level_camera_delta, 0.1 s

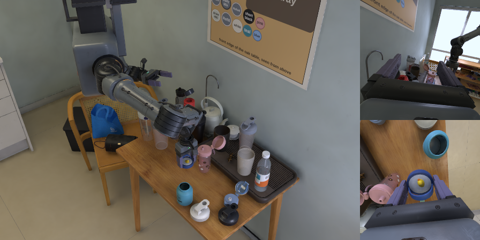R 7 1241 1255, 0 100 0, -82 0 -57, 66. L -105 1056 1692, 82 -17 -55, -55 0 -83, 94. Base. Camera 1410, -1 62 78, 100 2 0

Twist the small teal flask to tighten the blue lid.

R489502499500491500490 L500500500 B500500500
